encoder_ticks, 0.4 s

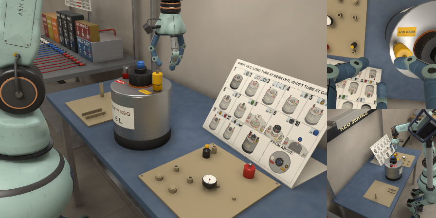R joints 12 -1 105 3 66 -81, 383 -75 305, 0 1 -100, 36 93 1, 47, tips 0 -31 146, 27 15 146, -27 16 147. Torso joints 222. Base. Camera -136 -755 556, 53 73 -43, 81 -59 1
2183,2038,3244,2078,2802,1121,47,0,-31,146,27,15,146,-27,16,147,222,0,0,2048

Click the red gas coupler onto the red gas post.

2298,2158,3186,2103,2745,1017,47,0,-32,146,27,16,147,-28,16,147,222,0,0,2048
